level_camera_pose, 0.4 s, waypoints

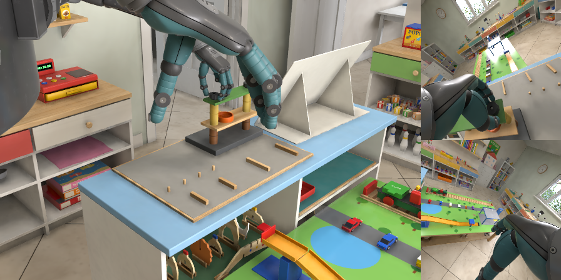R 2 197 470, 0 100 0, 100 0 7, 96, tips 15 -12 123, 21 106 124, 4 106 125, -13 107 122. L 14 491 1304, -1 100 0, -88 -1 48, 34, tips 15 -22 124, 24 -71 125, 6 -71 125, -10 -40 66. Base. Camera 682, 0 44 90, 100 -1 0
R501549367500600500600500507096t500500500i500500500m500500500r500500500 L504623576499600500412499548034t500500500i500500500m500500500r500500500 B500500500

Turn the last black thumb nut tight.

L504623576499600500400499497034t500499500
